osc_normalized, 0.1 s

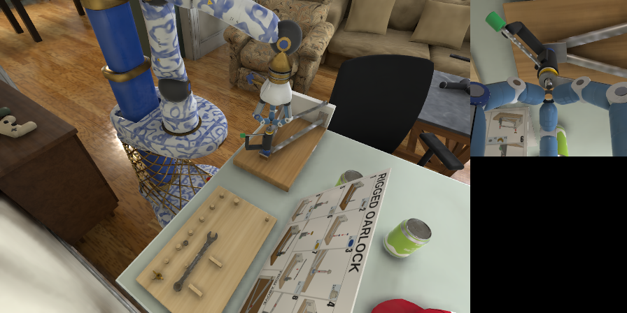R 431 3 941, -1 1 -100, 64 77 0, 10, tips 0 -13 132, 11 6 133, -11 6 132. Base. Camera 605 -555 1407, -32 60 -74, 87 49 2

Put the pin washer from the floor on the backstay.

[-0.002, 0.001, -0.022, 0.000, 0.000, 0.000, 1.00, 0.000, 0.000, 0.000, 0.007, 0.000, 0.003, 0.000, 0.000, 0.000, 0.000, 0.000, 0.000]
